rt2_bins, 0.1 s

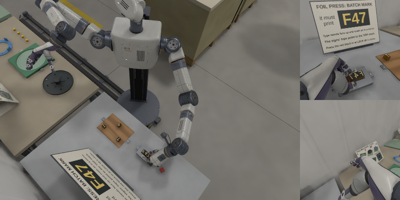R 412 -425 427, 74 -3 -67, 3 -100 9, 96, tips 15 -12 123, 21 106 124, 4 106 125, -13 107 122, -28 104 102. L 675 143 39, -29 -45 -84, -82 57 -2, 17, tips 15 -25 124, 15 -68 125, 6 -45 63, -10 -43 56, -22 -42 51. Base. Camera 1008 122 1251, -50 0 -86, -9 100 5

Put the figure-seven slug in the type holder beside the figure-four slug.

0 128 128 128 128 128 128 0 128 128 128 128 128 128 128 128 128 128 128 128 128 128 128 130 131 133 128 129 139 195 128 128 128 128 128 128 128 128 130 128 128 130 128 128 129 128 128 128
